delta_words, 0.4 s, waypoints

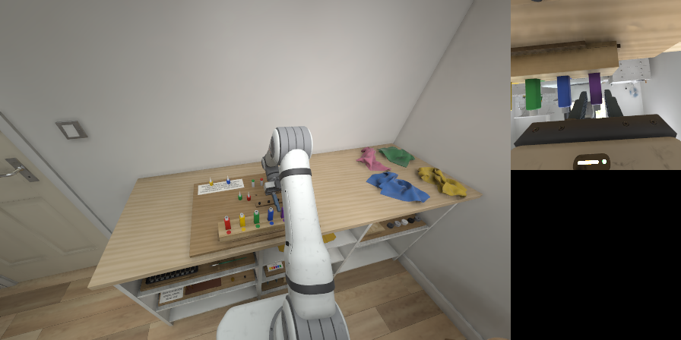R 119 573 471, 22 43 -87, 97 -1 24, 32. Base. Camera 679, 0 62 79, 100 0 0

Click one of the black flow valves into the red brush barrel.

R left 9 up 11 away 21 tipaway 4 open 1 B500500500
